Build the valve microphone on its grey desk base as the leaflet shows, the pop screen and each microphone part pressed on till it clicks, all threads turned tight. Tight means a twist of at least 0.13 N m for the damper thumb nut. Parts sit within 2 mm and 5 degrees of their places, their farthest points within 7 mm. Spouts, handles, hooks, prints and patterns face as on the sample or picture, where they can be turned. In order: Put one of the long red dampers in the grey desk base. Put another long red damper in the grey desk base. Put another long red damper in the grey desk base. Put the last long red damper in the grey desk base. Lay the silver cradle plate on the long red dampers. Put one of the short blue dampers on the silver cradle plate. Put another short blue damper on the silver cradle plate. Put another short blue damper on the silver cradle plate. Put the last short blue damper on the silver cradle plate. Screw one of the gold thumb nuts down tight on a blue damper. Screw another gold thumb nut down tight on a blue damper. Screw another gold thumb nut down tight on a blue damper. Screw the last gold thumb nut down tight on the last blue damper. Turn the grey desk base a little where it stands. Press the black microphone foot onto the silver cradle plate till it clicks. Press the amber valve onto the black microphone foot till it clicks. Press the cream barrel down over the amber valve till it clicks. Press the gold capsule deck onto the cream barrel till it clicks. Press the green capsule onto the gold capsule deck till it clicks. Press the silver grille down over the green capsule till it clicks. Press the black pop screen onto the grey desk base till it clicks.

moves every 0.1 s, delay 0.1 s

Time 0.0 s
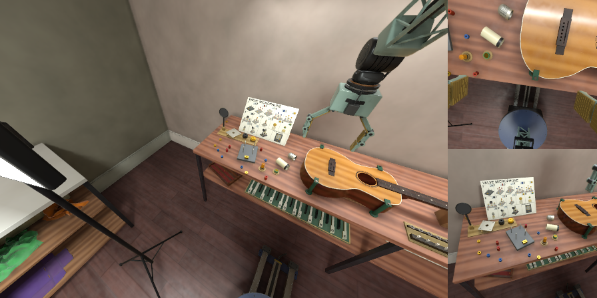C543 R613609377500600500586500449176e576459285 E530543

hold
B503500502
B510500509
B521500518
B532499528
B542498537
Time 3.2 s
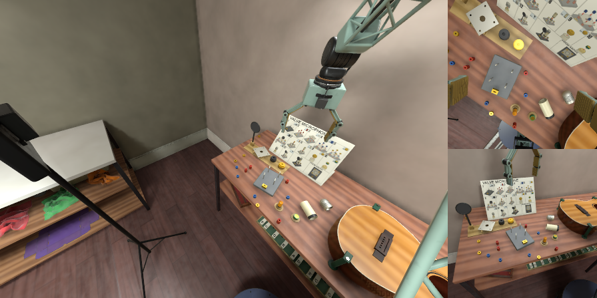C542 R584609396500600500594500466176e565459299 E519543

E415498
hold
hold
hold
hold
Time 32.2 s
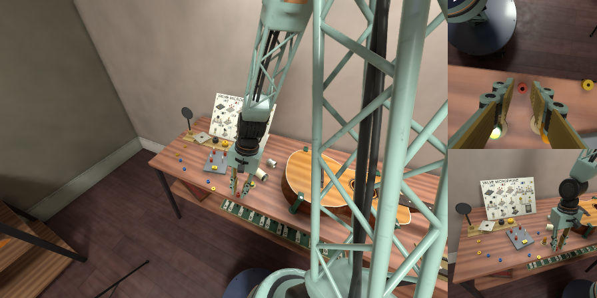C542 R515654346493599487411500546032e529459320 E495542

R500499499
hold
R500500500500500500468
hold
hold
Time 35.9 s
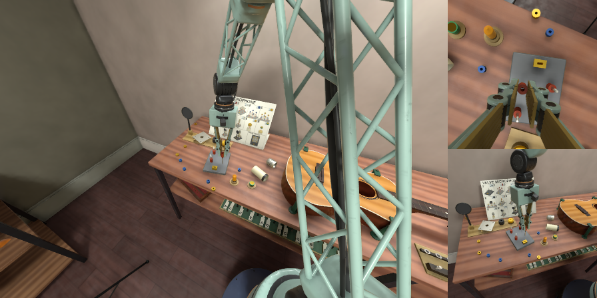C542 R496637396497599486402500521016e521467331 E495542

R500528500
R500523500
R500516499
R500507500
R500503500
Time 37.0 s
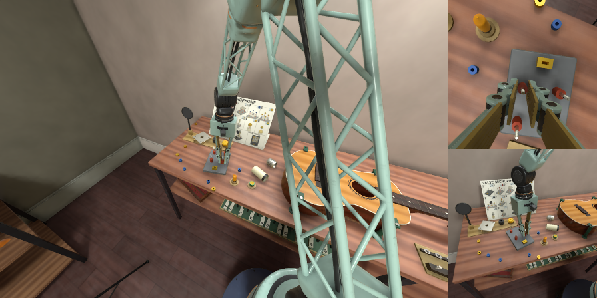C542 R496650396497599487402500521030e519472339 E495542

hold
hold
R500493500
R500485500
R500475500
R500470500
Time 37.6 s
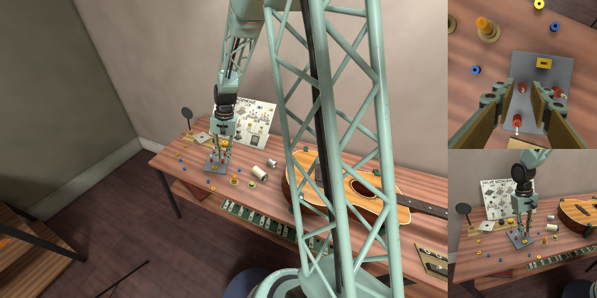C542 R496646396497599487402500521032e520471337 E495542

R500473500
R500482500
R500492500
hold
hold
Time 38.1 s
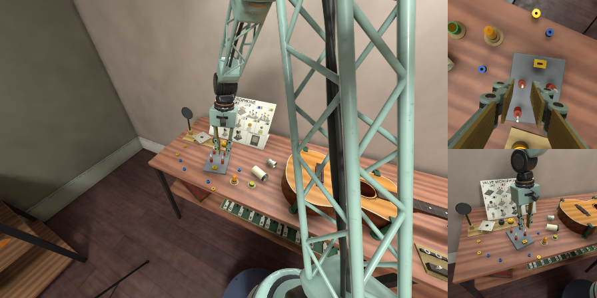C542 R496636396497599487402500521032e522466330 E495542

hold
R495496507500507500540
R490492515501516499540
R484493526501527499540
R480496533502536499540
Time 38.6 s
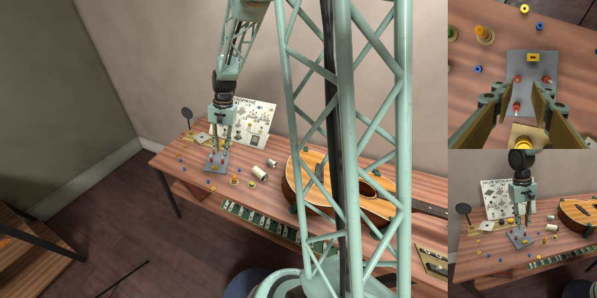C542 R493634400496599488407500536041e521466331 E495542

R478499538502540499540
R477499537503540499540
R477500537503538499536
R478500535503537499500
R478500535503537498500
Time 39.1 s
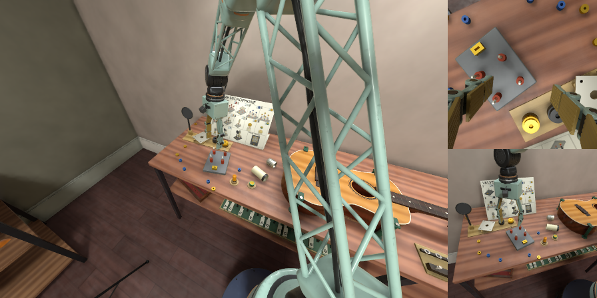C542 R481633421493600495458502591113e516473339 E495542

R478501535503537498500
R478501535502537498500
R479500534502537498500
R478501535502537498500
R479503534501536498500
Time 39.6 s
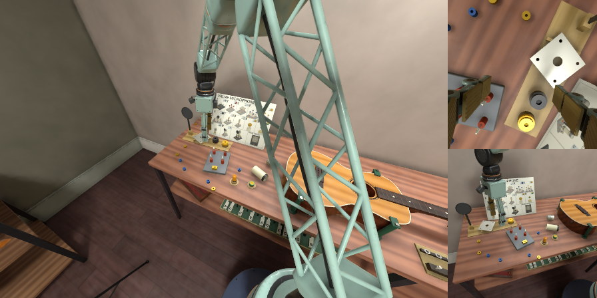C542 R471633437496600499518501598113e510480346 E495542

R480505535501536498500
R480514533501535499500
R480525530501533499500
R486531522501523499500
R493528511501511500500
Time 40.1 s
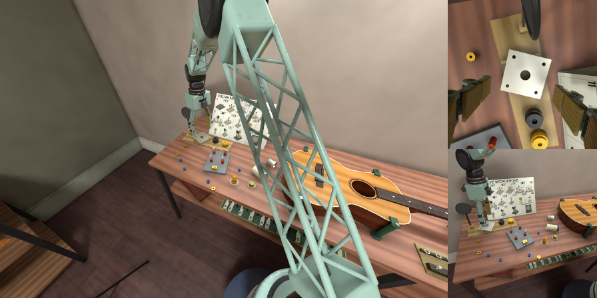C542 R461642455501600499574500567113e499499361 E495542

R499517503502503501500
R501507500
hold
hold
R500502500
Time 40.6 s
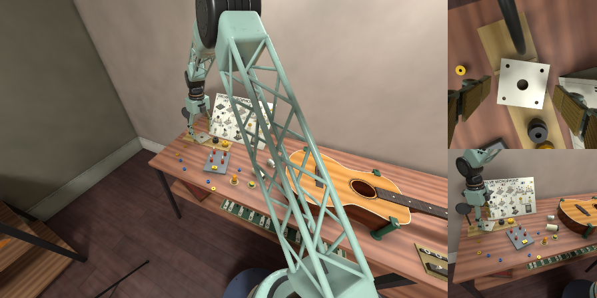C542 R460646456500600500576500565113e499500362 E495542

R500507500
R500512500
R500515500
R500513500
R500508500
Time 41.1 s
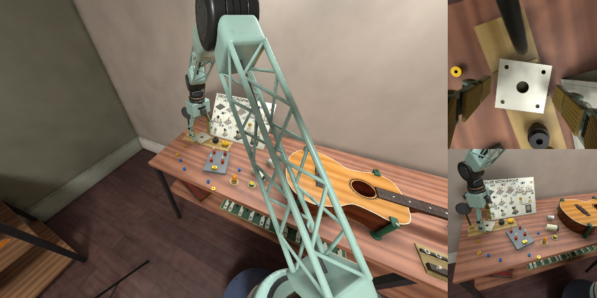C542 R461651456500600500576500565113e498502364 E495542

hold
hold
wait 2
R500500501500500500460
R500500501500500500460
R500500500500500500460
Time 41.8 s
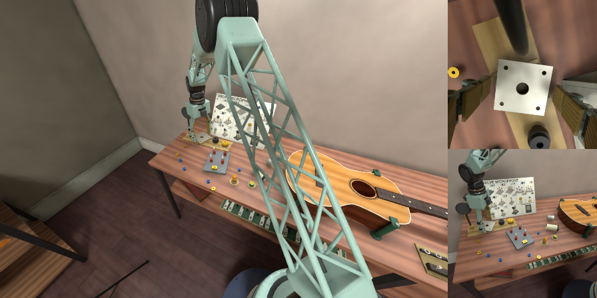C542 R461653456500600500576500565110e498503364 E495542

R500500500500500500460
R500500500500500500460
R500500500500500500490
R500500500500500500490
R500500500500500500490
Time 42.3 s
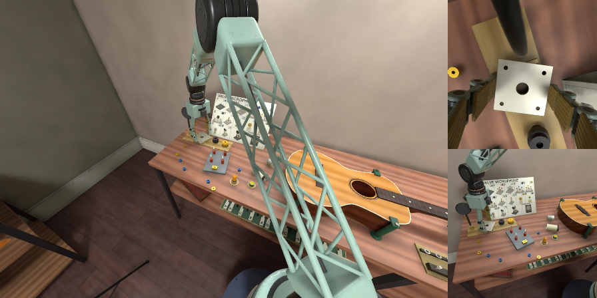C542 R461653456500600500576500565094e498503364 E495542

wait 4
R500492500
R500483499
R504471493500503500500
R509466485499508500500
R517470471499515500500
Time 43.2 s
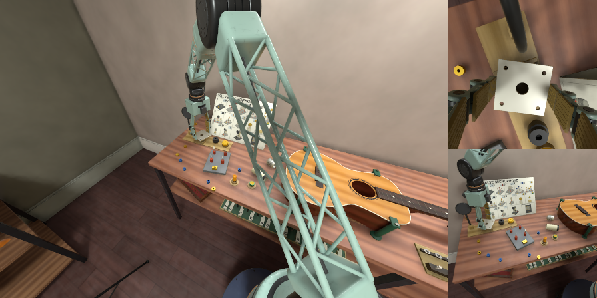C542 R462645454500600501578500563093e501496359 E495542

R523480461499520500500
R526489455499523499500
R527490454498524499500
R527492454497524499500
R527491454497524499500
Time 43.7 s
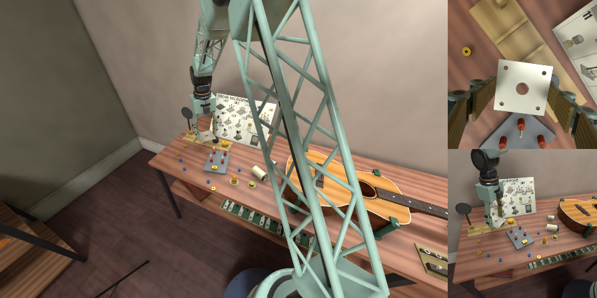C542 R472636436499600502594500533093e507481346 E495542

R526492455498523499500
R526493456498523499500
R525497458498522499500
R522501462497520499500
R515508474497514499500
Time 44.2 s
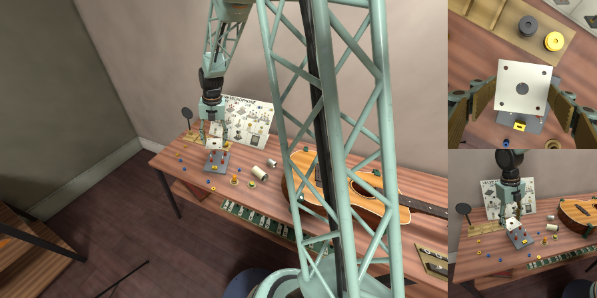C542 R485633412499600502600501492093e515467330 E495542

R508512487498507499500
R502511497
R500505499
R499502500
hold
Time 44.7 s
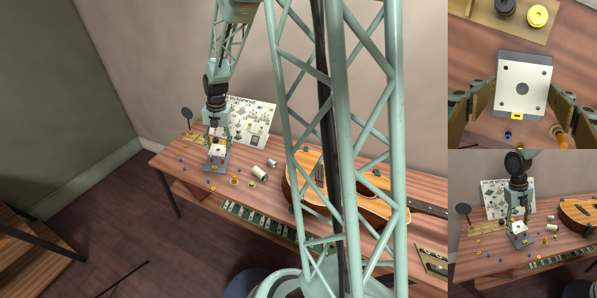C542 R490637405500600500598500478093e517466329 E495542

hold
hold
R501503500
R501505500
R500507500
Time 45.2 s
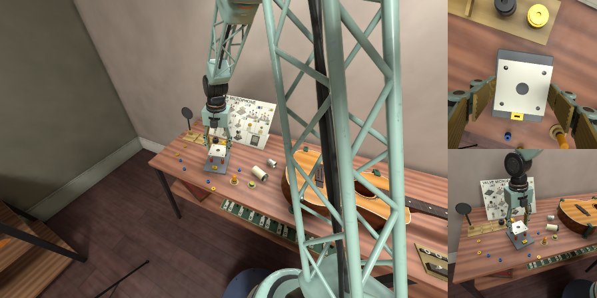C542 R490638405500600500598500479093e516467330 E495542

R500508500
R500512500
R500515500
R500515500
R500511500
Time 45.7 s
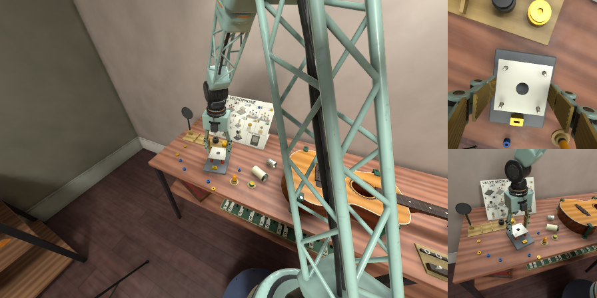C542 R490644405501600500598499479093e515469333 E495542

R500506500
hold
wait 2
R500500500500500500515
hold
hold
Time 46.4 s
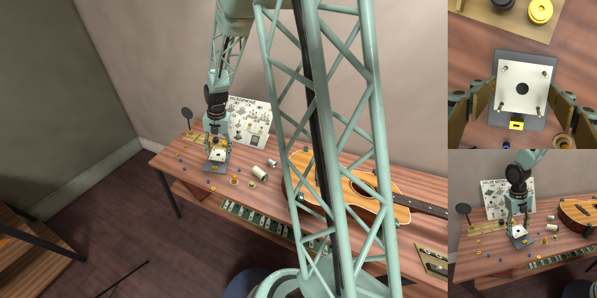C542 R490646405500600500598500479093e515470335 E495542

hold
hold
hold
hold
hold
R500491500
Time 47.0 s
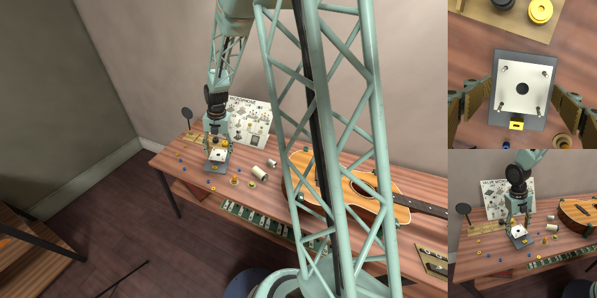C542 R490646405500600500598500479109e515470335 E495542

R500483500
R500478499
R500482500
R500488500
hold
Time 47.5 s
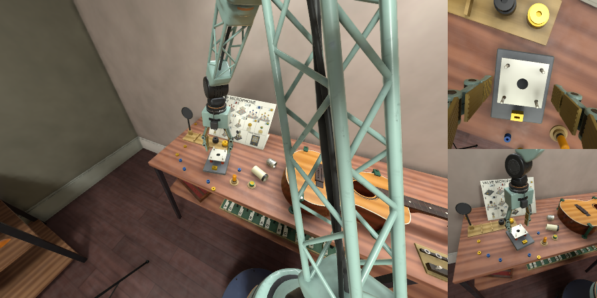C542 R490638405500600501598500479109e516467330 E495542

hold
hold
R495495500500500500460
R487491500500500500460
R473490499500500500460
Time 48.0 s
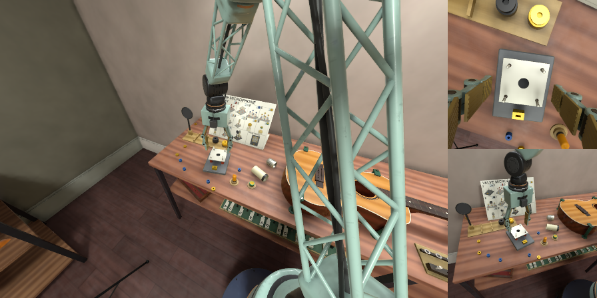C542 R488636405500600500598500479109e516466329 E495542

R461493500
R452496499500500500460
R449498499500500500460
R448500499500500501463
R449501499
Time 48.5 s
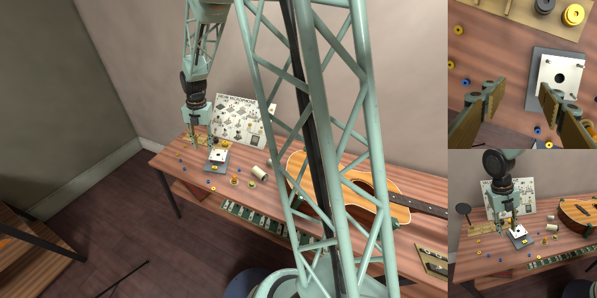C542 R466633405502600500598498478055e506468328 E495542

R449501499
R449504499
R452511499
R458520499
R470530500
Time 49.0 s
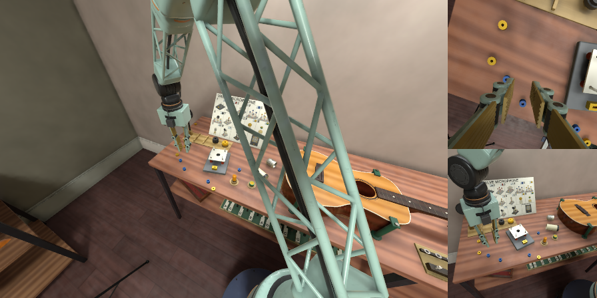C542 R438638405502600500598498478031e488477330 E495542

R482534500
R492531500
R497521500
R500510500
hold
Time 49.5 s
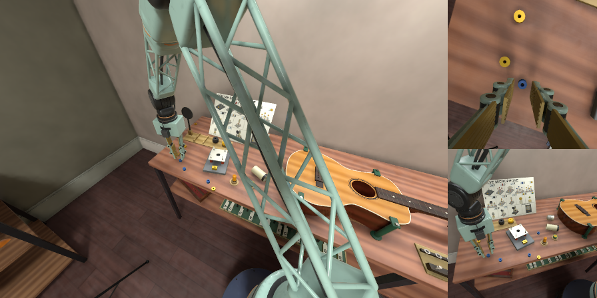C542 R433650405501600500598499478031e482484335 E495542

R501500500
hold
hold
R500506501
R500512501
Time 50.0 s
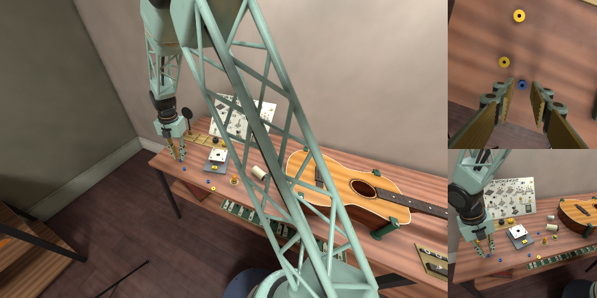C542 R433651405500600500598500478031e482484336 E495542

R500516501
R500513500
R500508500
hold
hold
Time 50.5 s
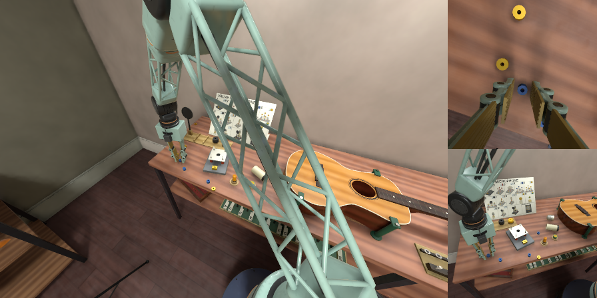C542 R433657405500600500598500478031e480487338 E495542

hold
R500500500500500500469
hold
hold
hold
hold
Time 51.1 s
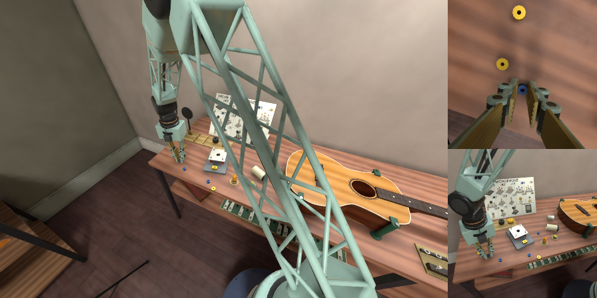C542 R433657405500600500598500478016e480487338 E495542

hold
hold
hold
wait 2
R500493500
R503484500
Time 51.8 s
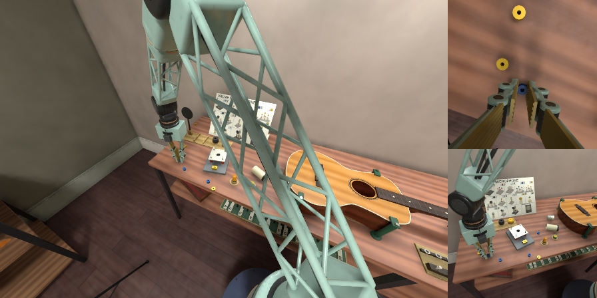C542 R433657405500600500598500478015e480487338 E495542

R513476498
R526474497
R538475495
R544477495
R546480495
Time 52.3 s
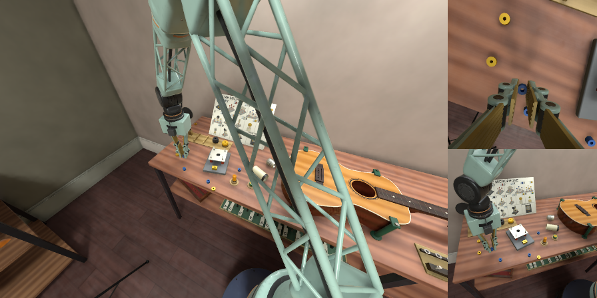C542 R443645404499600501598501479015e489478333 E495542

R546480495
R547482495
R547483495
R545486495
R540491495
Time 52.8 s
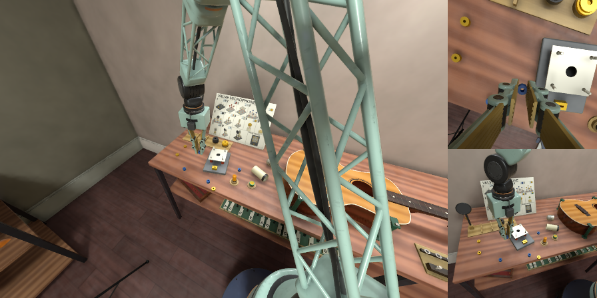C542 R469635400498600501598502478015e509465324 E495542

R529500497
R516507499499500498500
R506509500
R501506500
hold
